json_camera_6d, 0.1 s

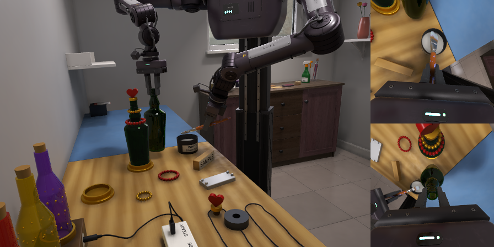R -124 -124 1066, 5 96 27, -90 -7 43, 26. L 84 12 1093, -27 80 53, 26 -47 84, 10. Base. Camera 429, -6 -96 -27
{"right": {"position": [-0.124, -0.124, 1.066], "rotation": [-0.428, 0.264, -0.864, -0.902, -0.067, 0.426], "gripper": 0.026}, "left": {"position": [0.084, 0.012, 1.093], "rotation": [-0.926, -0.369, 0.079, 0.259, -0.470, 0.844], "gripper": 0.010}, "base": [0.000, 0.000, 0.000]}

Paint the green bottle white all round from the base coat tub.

{"right": {"position": [-0.125, -0.125, 1.066], "rotation": [-0.428, 0.265, -0.864, -0.902, -0.066, 0.426], "gripper": 0.000}, "left": {"position": [0.085, 0.012, 1.093], "rotation": [-0.924, -0.374, 0.075, 0.258, -0.469, 0.845], "gripper": 0.000}, "base": [0.000, 0.000, 0.000]}
